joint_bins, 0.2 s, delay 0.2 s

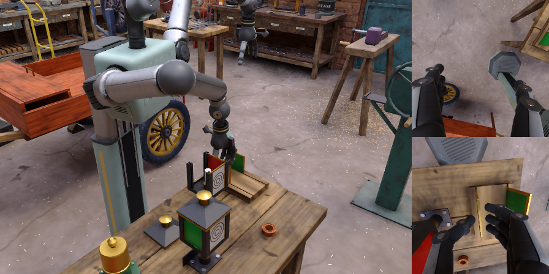R joints 112 15 -117 119 -57 6 118, 418 -15 119, 3 10 -99, 28 95 10, 18, tips 0 -19 145, 23 17 147, 0 17 146, -23 17 147. L joints 16 142 -5 120 -73 50 -152, 331 453 395, 0 0 -100, 0 -100 0, 126, tips 0 76 145, 23 -74 147, 0 -74 147, -23 -74 147. Torso joints 723. Base. Camera 848 -1053 870, -38 78 -50, 90 43 -1

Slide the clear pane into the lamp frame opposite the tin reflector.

128 128 128 128 128 128 128 11 128 130 128 128 125 127 128 126 128 128 125 127 128 128 128 128 128 128 128 255 128 128 128 128 128 128 128 128 128 128 128 128 128 128 128 128
